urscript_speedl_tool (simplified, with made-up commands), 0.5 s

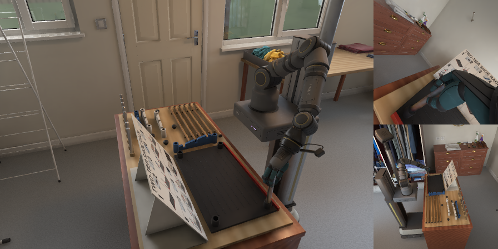R 273 568 570, -11 99 -13, -83 -16 -53, 12, tips 14 29 104, 19 54 103, 3 54 102. Base. Camera 704, -1 51 86, 100 2 0

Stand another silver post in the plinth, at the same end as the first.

speedl(in_tool([-0.060, 0.052, -0.133, 0.00, -0.01, 0.03]), a=5)
rq_move(131)
set_thumb([-0.002, -0.032, 0.002])
set_index([0.002, 0.023, 0.003])
set_middle([0.004, 0.025, 0.005])
set_base([0.000, 0.000, 0.000])
